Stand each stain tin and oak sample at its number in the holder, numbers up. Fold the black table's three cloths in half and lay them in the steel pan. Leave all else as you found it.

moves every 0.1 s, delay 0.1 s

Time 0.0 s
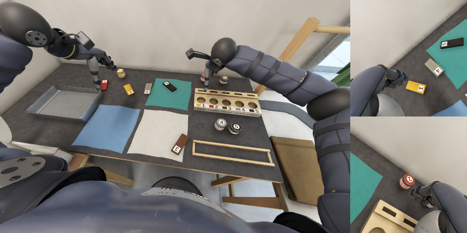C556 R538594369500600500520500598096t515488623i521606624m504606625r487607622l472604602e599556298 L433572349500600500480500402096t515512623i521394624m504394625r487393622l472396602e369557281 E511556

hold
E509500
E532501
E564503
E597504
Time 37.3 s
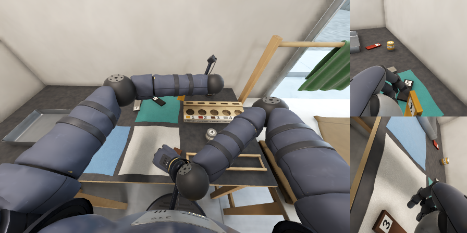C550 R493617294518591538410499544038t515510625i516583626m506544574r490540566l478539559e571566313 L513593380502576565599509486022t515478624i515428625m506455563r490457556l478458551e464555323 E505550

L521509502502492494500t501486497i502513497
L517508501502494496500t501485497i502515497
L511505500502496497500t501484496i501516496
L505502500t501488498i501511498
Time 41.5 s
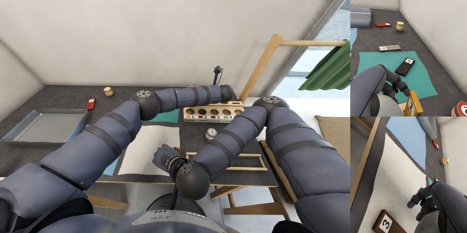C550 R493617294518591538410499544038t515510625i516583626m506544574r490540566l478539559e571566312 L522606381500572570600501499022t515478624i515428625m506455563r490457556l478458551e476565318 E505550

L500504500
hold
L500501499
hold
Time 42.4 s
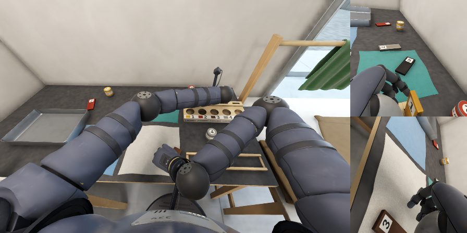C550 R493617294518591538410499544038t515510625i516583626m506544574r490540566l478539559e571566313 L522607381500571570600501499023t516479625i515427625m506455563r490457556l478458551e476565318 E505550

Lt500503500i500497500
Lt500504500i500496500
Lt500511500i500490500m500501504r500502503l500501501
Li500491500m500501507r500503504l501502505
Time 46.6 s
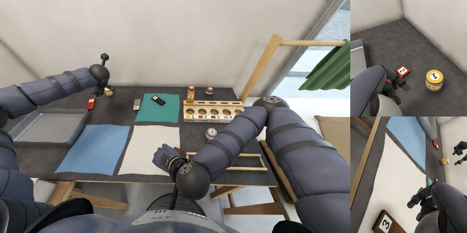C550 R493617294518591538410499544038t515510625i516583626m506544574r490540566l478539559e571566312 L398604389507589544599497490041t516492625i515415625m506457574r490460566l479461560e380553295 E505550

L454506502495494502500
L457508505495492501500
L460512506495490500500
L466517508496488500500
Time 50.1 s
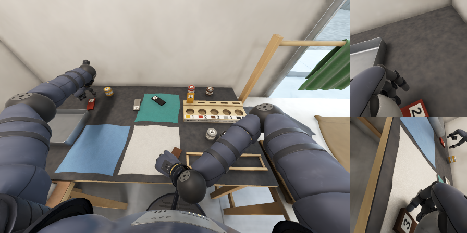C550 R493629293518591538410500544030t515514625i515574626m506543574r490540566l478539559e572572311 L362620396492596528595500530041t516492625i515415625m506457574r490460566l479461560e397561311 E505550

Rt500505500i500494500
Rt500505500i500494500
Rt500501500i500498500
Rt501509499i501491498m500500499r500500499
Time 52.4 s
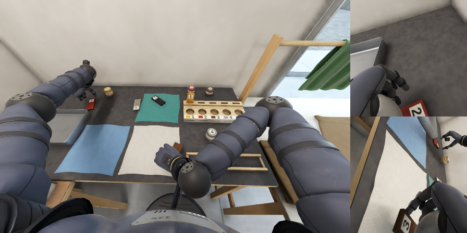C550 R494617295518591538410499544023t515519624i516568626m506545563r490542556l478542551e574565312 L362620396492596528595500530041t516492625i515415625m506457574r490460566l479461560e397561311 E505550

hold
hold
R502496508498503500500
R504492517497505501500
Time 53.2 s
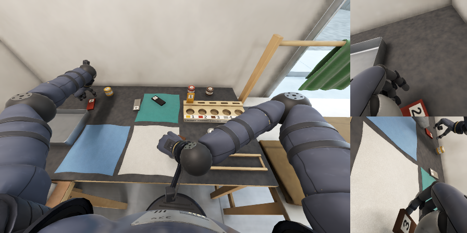C550 R497611306518594529417499555023t515519624i516568626m506545563r490542556l478542551e585559309 L362620396492596528595500530041t516492625i515415625m506457574r490460566l479461560e397561311 E505550

R509483539493513505500
R510483537494513506500
R510486532495513506500
R510489526496513507500
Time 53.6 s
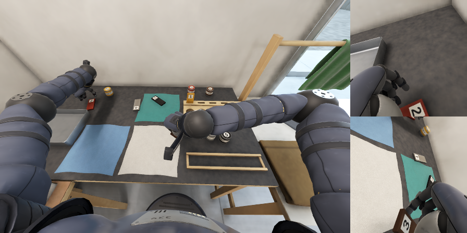C550 R501604323515598516429499570023t515519624i516568626m506545563r490542556l478542551e593556306 L362620396492596528595500530041t516492625i515415625m506457574r490460566l479461560e397561311 E505550

R510492521497513508500
R510494517498513508500
R510494514498514508500
R510494514498514508500
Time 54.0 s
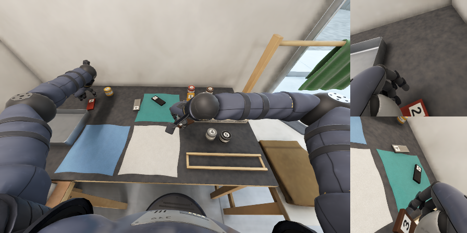C550 R505601331506599509445495583023t515519624i516568626m506545563r490542556l478542551e598557303 L362620396492596528595500530041t516492625i515415625m506457574r490460566l479461560e397561311 E505550

R509494514498514508500
R510495514498514508500
R510495514498513508500
R511495514498513508500
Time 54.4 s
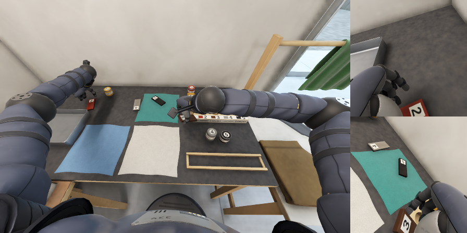C550 R509599337495600506464493593023t515519624i516568626m506545563r490542556l478542551e601559301 L362620396492596528595500530041t516492625i515415625m506457574r490460566l479461560e397561311 E505550

R510494514498514508500
R510495513498514508500
R510495514498514508500
R510495514497514508500
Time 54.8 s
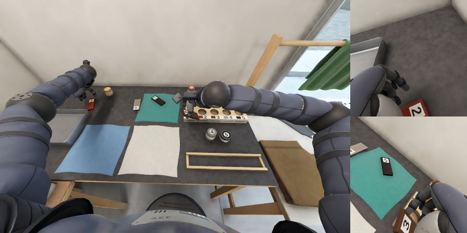C550 R513596343483598505486493599023t515519624i516568626m506545563r490542556l478542551e604560299 L362620396492596528595500530041t516492625i515415625m506457574r490460566l479461560e397561311 E505550

R510495513497514508500
R510495513498514508500
R510495513498513508500
R510495514498514508500
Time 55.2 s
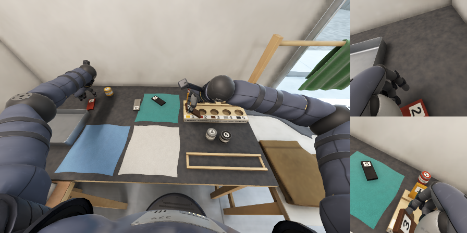C550 R517594349472596505507496600023t515519624i516568626m506545563r490542556l478542551e606562297 L362620396492596528595500530041t516492625i515415625m506457574r490460566l479461560e397561311 E505550

R511495513499514508500
R512496511500514508500
R513497509502514507500
R513499508504514506500
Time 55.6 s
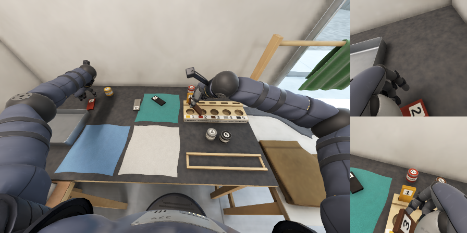C550 R522592355462592511529500596023t515519624i516568626m506545563r490542556l478542551e607564296 L362620396492596528595500530041t516492625i515415625m506457574r490460566l479461560e397561311 E505550

R514499507505514506500
R514499506505514506500
R514500505505514505500
R514500506506514505500
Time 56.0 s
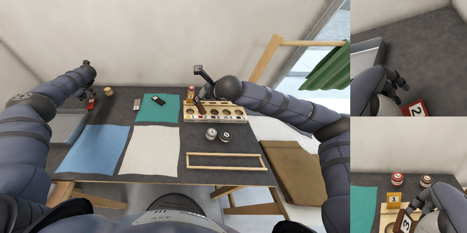C550 R527592359458587526548497587023t515519624i516568626m506545563r490542556l478542551e609566293 L362620396492596528595500530041t516492625i515415625m506457574r490460566l479461560e397561311 E505550

R514500506506515505500
R514500505506515505500
R514500505506514505500
R514501506505514506500
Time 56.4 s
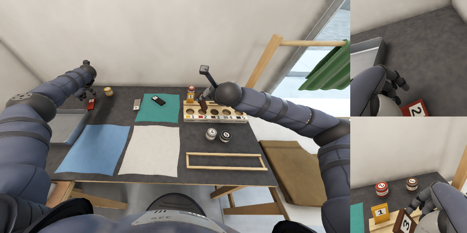C550 R534591362459580543567494574023t515519624i516568626m506545563r490542556l478542551e610570292 L362620396492596528595500530041t516492625i515415625m506457574r490460566l479461560e397561311 E505550

R514500506505514506500
R513500506506514505500
R513500506506514505500
R513501506505514505500t503519496r500501500
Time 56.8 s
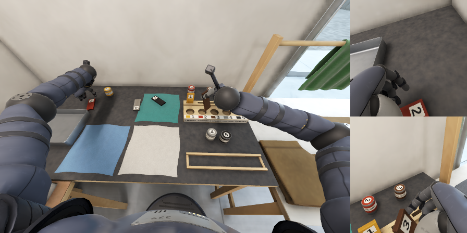C550 R540591365463573558581495558023t515519624i516568626m506545563r490542556l478542551e609573291 L362620396492596528595500530041t516492625i515415625m506457574r490460566l479461560e397561311 E505550

R513501506505515505500e497497504
R513500506506515505500e498491505
R514500507506514505500e499492504
R513501507506514505500e497494505
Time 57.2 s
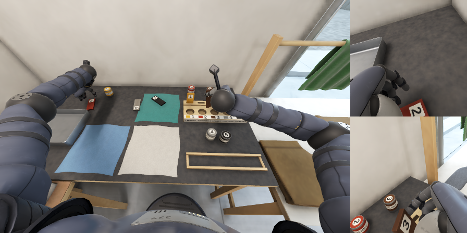C550 R546591368472564571592498538023t516519624i516568626m506545563r490543556l478542551e608571293 L362621396492596528595500530041t516492625i515415625m506457574r490460566l479461560e397561311 E505550

R512502507506515505500e495493507
R512503509506515504500e493489509
R510507511506514503500e490488511
R509509512506514502500e487491512
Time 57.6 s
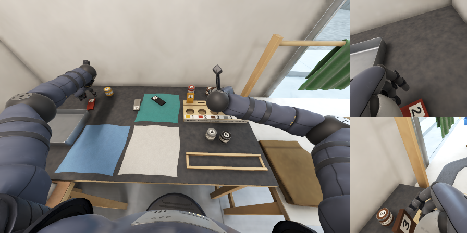C550 R552592373485556582599502517023t516519624i516568626m506545563r490543556l478542551e605567297 L362620396492596528595500530041t516492625i515415625m506457574r490460566l479461560e397561311 E505550

R509510512505514501500t500519496e484492513
R507509512505512500500e483497512
R506507509504510500500e486500509
R504506506503507500500e490501506
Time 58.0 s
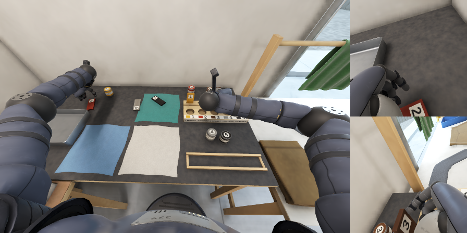C550 R556596378501548588600502498023t515519624i516568626m506545563r490543556l478542551e599565302 L362620396492596528595500530041t516492625i515415625m506457574r490460566l479461560e397561311 E505550

R502503503502504500500e495500503
hold
hold
R500501500e501498500
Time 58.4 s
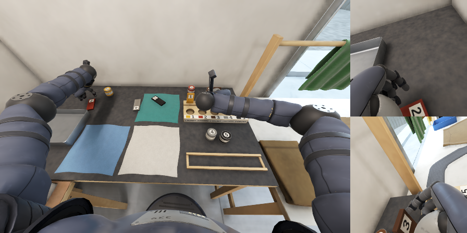C550 R557597379505546588600502493023t515519624i516568626m506545563r490543556l478542551e597565303 L362620396492596528595500530041t516492625i515415625m506457574r490460566l479461560e397561311 E505550

R501503500501500501500e500495501
R501504500502499501500e500494501
R501505500502499500500e501496500
R501505499502500500500e501497500
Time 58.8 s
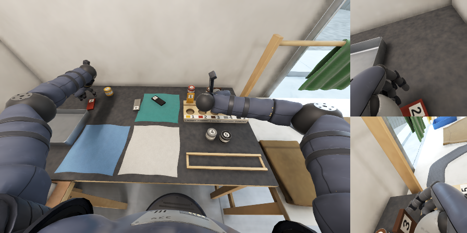C550 R558599379504545589600503493023t515519624i516568626m506545563r490543556l478542551e598563303 L362620396492596528595500530041t516492625i515415625m506457574r490460566l479461560e397561311 E505550

R500503499e500495501
R500501500501500500500
R500500500
hold
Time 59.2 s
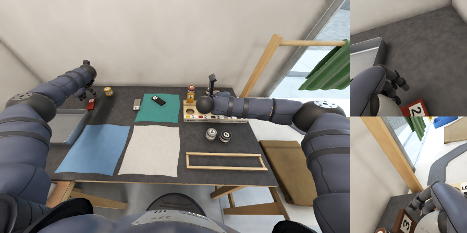C550 R558600379505543590600503493023t515519624i516568626m506545563r490543556l478542551e597562303 L362620396492596528595500530041t516492625i515415625m506457574r490460566l479461560e397561311 E505550

hold
hold
R500501500
R500503500e499496501
R500504500e498493502
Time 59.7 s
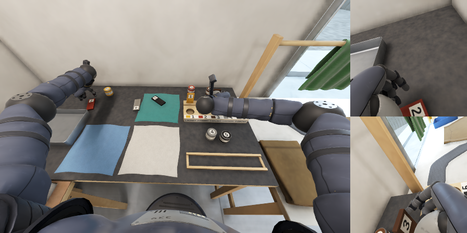C550 R558601379505543590600503493023t515519624i516568626m506545563r490543556l478542551e597562303 L362620396492596528595500530041t516492625i515415625m506457574r490460566l479461560e397561311 E505550

R500504500e498494502
R500505499e498494502
R500504500e498493502
R500503500e499496501
